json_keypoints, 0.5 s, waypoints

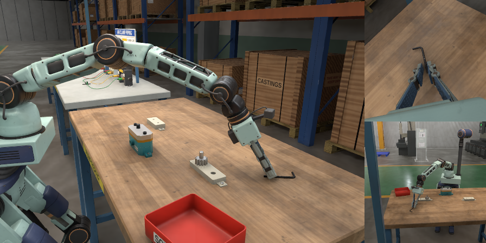R 788 -313 24, 49 -16 -86, -31 -95 0, 15. Base. Camera 372 -1008 431, 20 93 -31, 98 -21 0
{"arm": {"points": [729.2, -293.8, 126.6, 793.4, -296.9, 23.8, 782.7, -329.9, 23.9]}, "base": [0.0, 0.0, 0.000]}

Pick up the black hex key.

{"arm": {"points": [729.2, -294.5, 124.0, 790.8, -304.6, 21.1, 784.4, -324.0, 21.2]}, "base": [-0.4, -0.4, 0.000]}
